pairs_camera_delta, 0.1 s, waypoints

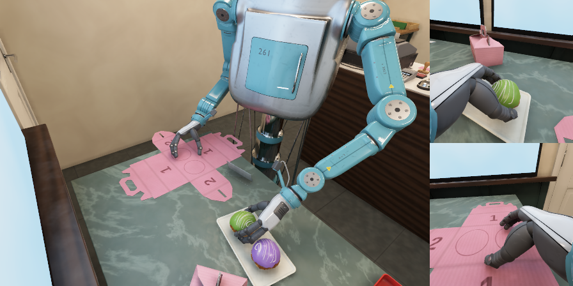R -108 41 1002, 11 98 -16, -96 6 -28, 79, tips 15 0 123, 21 93 125, 4 94 126. L 83 230 724, -69 42 60, 34 -54 77, 70, tips 15 -5 124, 21 -90 125, 4 -88 125. Base. Camera 641, 3 -81 -58

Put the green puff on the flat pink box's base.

R: position x=-1 y=+2 z=+4 rotation rx=+0.6 ry=-0.3 rz=+0.1 grip=-1 thumb thumb_x=-8 thumb_y=+1 thumb_z=+0 index index_x=+0 index_y=+0 index_z=+0 middle middle_x=-1 middle_y=-1 middle_z=+0 | L: position x=+0 y=-1 z=+0 grip=-19 thumb thumb_x=+0 thumb_y=-6 thumb_z=+0 index index_x=+0 index_y=+2 index_z=+0 middle middle_x=+0 middle_y=+1 middle_z=+0 | base forward=+0 left=+1 turn_left=+0.0
